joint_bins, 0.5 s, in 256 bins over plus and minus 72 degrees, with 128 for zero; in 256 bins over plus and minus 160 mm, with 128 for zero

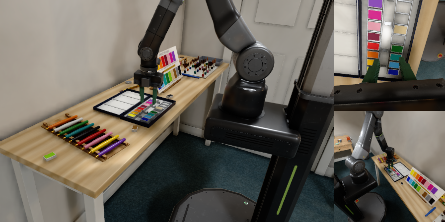R joints -10 44 113 -6 23 101, 428 -12 73, 0 -4 -100, -100 -7 0, 41. Torso joints 480. Base. Camera 98 857 497, 24 -86 -45, -95 -31 7

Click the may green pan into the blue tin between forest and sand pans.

106 133 110 132 141 116 94 128 128 128 128
